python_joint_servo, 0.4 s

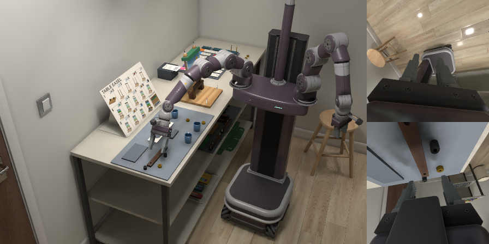R joints 24 57 20 52 -138 -23 -61, 673 -393 879, 58 3 -82, -5 100 0, 61. L joints 47 7 25 124 -27 33 -142, 192 410 948, -25 9 -96, 84 -47 -27, 40. Torso joints 701. Base. Camera 2012 474 2112, -73 -39 -56, -47 88 0
right.servo_j([0.412, 1.003, 0.352, 0.911, -2.413, -0.404, -1.073])
right.gripper.move(0.061)
left.servo_j([0.823, 0.128, 0.428, 2.171, -0.473, 0.572, -2.482])
left.gripper.move(0.040)
torso.move(0.701)
base.move(0.000, 0.000, 0.000)

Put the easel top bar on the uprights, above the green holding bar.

right.servo_j([0.404, 1.013, 0.349, 0.909, -2.419, -0.378, -1.055])
left.servo_j([0.822, 0.129, 0.428, 2.171, -0.474, 0.573, -2.481])
